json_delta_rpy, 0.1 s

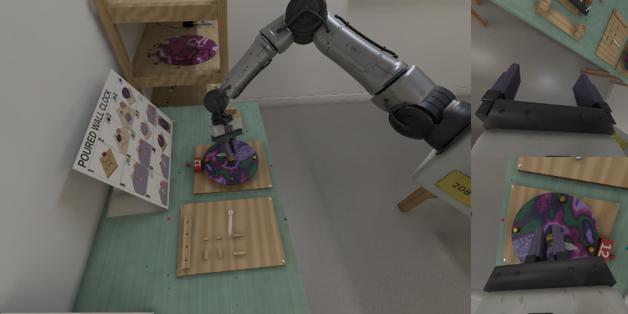R 361 -579 86, 13 56 -82, 97 -24 0, 14. L 467 191 274, 43 -39 -81, -35 -90 25, 94. Base. Camera 659 -209 659, -40 -47 -79, -76 64 1

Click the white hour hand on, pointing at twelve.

{"right": {"position": {"x": 0.1, "y": 0.0, "z": -3.9}, "grip": 0.00}}
